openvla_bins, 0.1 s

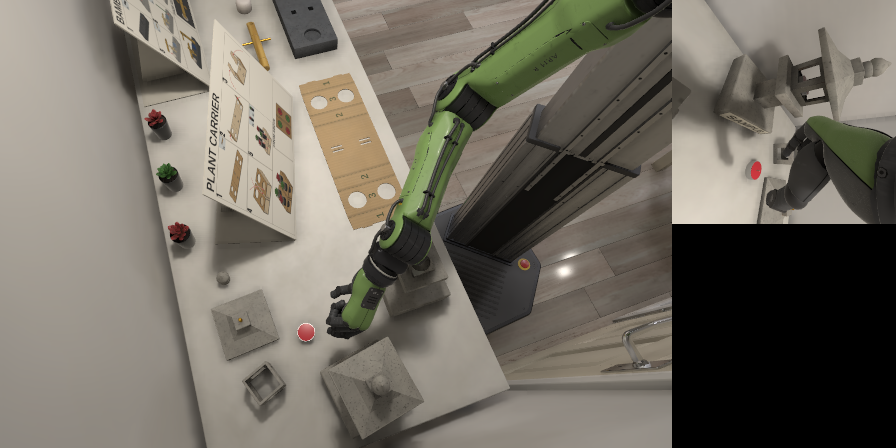R -3 174 812, -63 23 74, -9 93 -36, 36, tips 15 12 125, 15 82 125, 6 43 75, -10 40 66. Base. Camera 931, 3 -38 -93

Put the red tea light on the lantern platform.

118 135 132 127 130 133 100 128 128 128 128 128 128 128 128 128 128 128 128 128 128 128
